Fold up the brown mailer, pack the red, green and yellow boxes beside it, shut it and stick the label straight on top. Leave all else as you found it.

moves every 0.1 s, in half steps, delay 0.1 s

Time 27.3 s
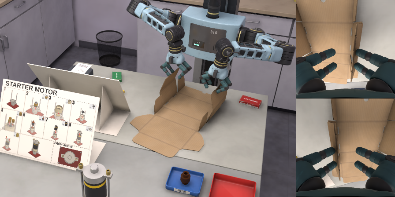C534 R540746659509599494584489447041t519472613i519528613m481528613r481472613e492686727 L583746632491599505585511448040t519528612i519472612m481472612r481528612e659708651

R459468526 L540468475
hold
hold
L503498499498500499500
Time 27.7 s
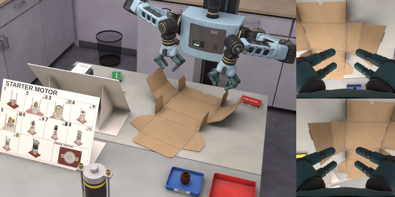C534 R533740664509599494584489448041t519472613i519528613m481528613r481472612e488685733 L590740627490599506585511448040t519528612i519472612m481472612r481528612e663707653

hold
hold
R507500493501484503500 L503498528506502502500
R514502483501470506500 L505498555513502506500e520502506
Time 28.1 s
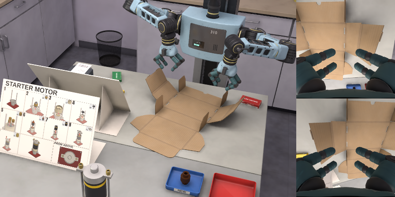C534 R532740664509599494585489448041t519472613i519528613m481528613r481472612e488685733 L590740628491599506584511448040t519528612i519472612m481472612r481528612e663707653

R520504472502456508500 L506498575520504510500e530504509
R524506470503450509500 L508498584521504511500
R524506470502448508500 L507498585524504511500
R524506470502448508500 L508498588524504511500
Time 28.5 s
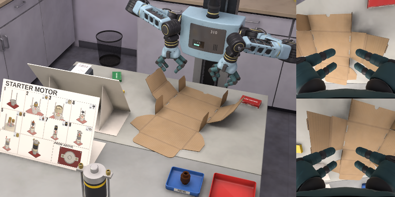C534 R535741659506600497594494468041t519472613i519528613m481528613r481472612e491686728 L591740638486598514583519447040t519528612i519472612m481472612r481528612e667707654

R524508470500448507500 L509500586526504512500
R527510470500448507500 L510502587526506512500
R531514470500448507500 L513508584527506513500
R533518471500448504500 L518512580527506513500
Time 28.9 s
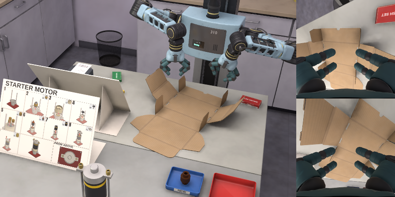C534 R540742654502600500600498499041t519472613i519528613m481528613r481472612e498689719 L592741653480594528580532449040t519528612i519472612m481472612r481528612e674711656

R534522472500448504500 L521518575529508514500
R536524471499448502500 L525522568529508514500
R537528472499448502500 L528528563528508516500e548524529
R538532470499448502500 L532532558526508515500
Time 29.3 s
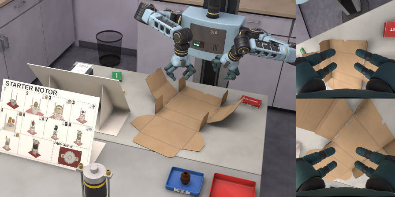C534 R545746649500600501596500527041t519472613i519528613m481528613r481472612e504692713 L596744664475587542575545452040t519528612i519472612m481472612r481528612e681715660

R539538473497448501500 L531534555526508515500
R538544474498448499500 L532538554526508515500
R537554476498448499500 L531546548525508516500
R533566478498448499500 L527556543525508516500
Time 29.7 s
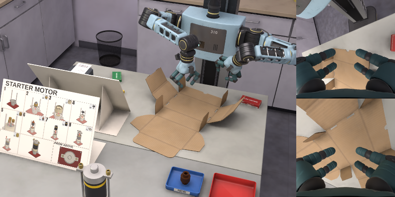C534 R551752645500600501587500550041t519472613i519528613m481528613r481472612e508695709 L600749671470579553570556455040t519528612i519472612m481472612r481528612e687718664

R528586482498448499500 L520568532522506514500
R523606486498448499500 L513576520519506512500
R518624490498448499500 L506582509515506510500
R514630493499450502500 L503580502511504509500
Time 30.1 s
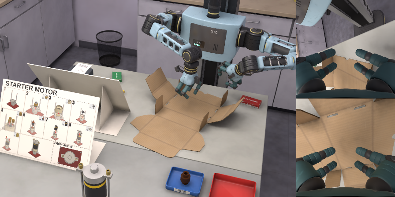C534 R556768641500600501566499575041t519472613i519528613m481528613r481472612e512705704 L603761676466569564562567460040t519528612i519472612m481472612r481528612e693723669

R510614495499464502500 L502560501
R507588500 L500534500502500504500
R503552502498492499500 L496514495
L489502488
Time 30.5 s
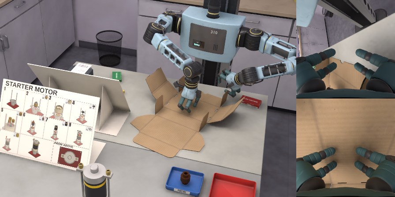C534 R557783640499600500554500584040t519472612i519528612m481528612r481472612e514712701 L603768676465566566560570462040t519528612i519472612m481472612r481528612e693725669

L485488483497498501500
L484476478497496501500
Rr500499501 L481462474496494502500
Rt500499501 L477456469495494504500
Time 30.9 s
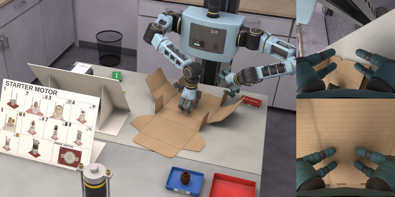C534 R557783640500600500553500585039t519472612i519528612m481527612r481472612e514712701 L601766673463566565560570462040t519528612i519472612m481472612r481528612e691725667

L470454457492492505500
Rm500502501 L464454448492492505500e474484474
L456460439491492506500
Ri500502501m500502501 L452468431491492506500r500501500
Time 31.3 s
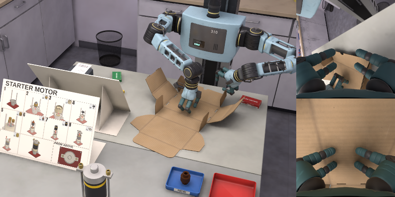C534 R557783640500600500553501584039t519472612i519528612m481527612r481472612e514712701 L597760667460568562560570462040t519528612i519472612m481472612r481528612e689724666

Ri500502502m500502502r500498502 L448482429491492506500t500501501
Rm500503502 L448494426491490506500r500502501
L448508429491490506500
R498508503t500498501 L452518434491492506500
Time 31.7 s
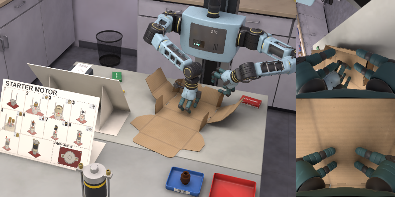C534 R557783640500600500553500584040t519472612i519528612m481527612r481472612e514712701 L590756656455569557560570462041t519529613i519472612m481472612r481527612e683723660

R497472508t500498502 L465518451r500503502
R500430512 L480514473496496502500r500504502
R499386516t500499501e492438516
R504366524t500501499i500500499m500500499r500501499
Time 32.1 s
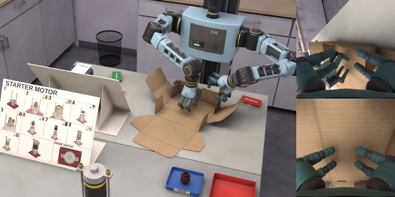C534 R557775641500600500553500585043t519470614i519529614m481530614r481470614e512708703 L585759648452570553560570462040t519528612i519472612m481472612r481528613e677724657

R517380544501500498500i500499499m500499499 L500502504t500501500
R533408567504500498500 Lr500503501
R549444591508500495500
R558478602509500497500 Lr500504501
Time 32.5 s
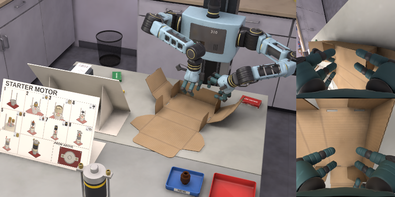C534 R561759649501600500553499585041t519471613i519529613m481529613r481472613e510699706 L585758648452570552560570462040t519528612i519472612m481472612r481528613e678724657

R548530585
R532578558507500497500
R514616530
R505630515
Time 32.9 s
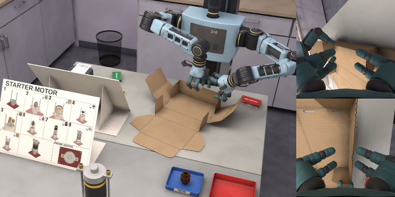C534 R567765659502600503553496585041t519471613i519529613m481528613r481472613e509698707 L585758648452570552560570462040t519528612i519472612m481472612r481528613e678724657

R502614508
R501588506
R500554504
hold
